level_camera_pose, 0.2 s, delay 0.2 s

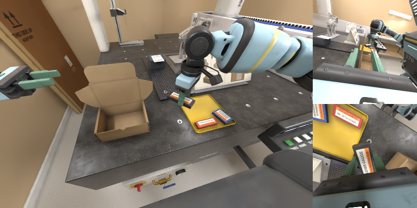R 113 294 313, 0 100 -1, -60 -1 -80, 44. L -330 177 288, 97 0 24, 24 0 -97, 40. Base. Head -14 46. Camera 398, 0 72 70, 100 0 0
R528574328500600499440499420044 L418544322597500524524500403040 B500500500 E500500

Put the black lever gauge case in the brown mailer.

R503571318500600499405500470034 E499500
